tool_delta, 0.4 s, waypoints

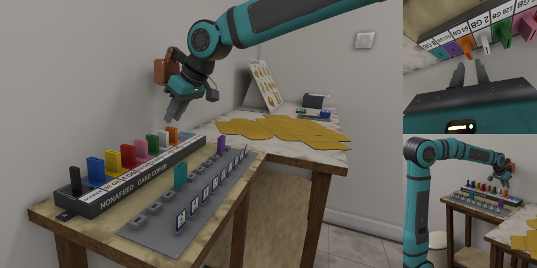R -72 154 668, -41 87 28, -57 0 -82, 25. Camera 258, 1 29 96, 100 -4 0

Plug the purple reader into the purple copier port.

R537475468530500551500
